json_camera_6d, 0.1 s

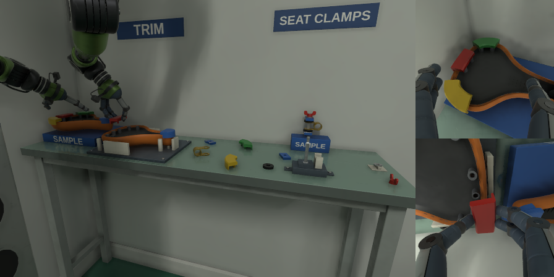R -359 -87 939, 5 81 58, -96 -12 25, 29, tips 0 -23 145, 12 23 146, -12 22 146. L -584 -132 975, -9 34 94, 99 10 6, 126, tips 0 75 145, 12 -74 147, -12 -74 147. Base. Camera 285, 0 -96 -28
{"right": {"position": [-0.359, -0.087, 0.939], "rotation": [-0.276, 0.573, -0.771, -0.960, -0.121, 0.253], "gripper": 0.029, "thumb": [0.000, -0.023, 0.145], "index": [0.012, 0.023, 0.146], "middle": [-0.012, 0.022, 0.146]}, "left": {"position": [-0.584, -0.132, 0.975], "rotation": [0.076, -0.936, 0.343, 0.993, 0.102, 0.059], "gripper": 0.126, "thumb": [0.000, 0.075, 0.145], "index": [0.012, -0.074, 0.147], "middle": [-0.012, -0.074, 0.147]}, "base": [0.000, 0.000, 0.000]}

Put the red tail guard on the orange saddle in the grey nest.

{"right": {"position": [-0.371, -0.086, 0.935], "rotation": [-0.276, 0.574, -0.771, -0.960, -0.120, 0.254], "gripper": 0.013, "thumb": [0.000, -0.014, 0.142], "index": [0.012, 0.016, 0.144], "middle": [-0.012, 0.014, 0.144]}, "left": {"position": [-0.584, -0.132, 0.975], "rotation": [0.076, -0.936, 0.343, 0.993, 0.102, 0.059], "gripper": 0.126, "thumb": [0.000, 0.075, 0.145], "index": [0.012, -0.074, 0.147], "middle": [-0.012, -0.074, 0.147]}, "base": [0.000, 0.000, 0.000]}
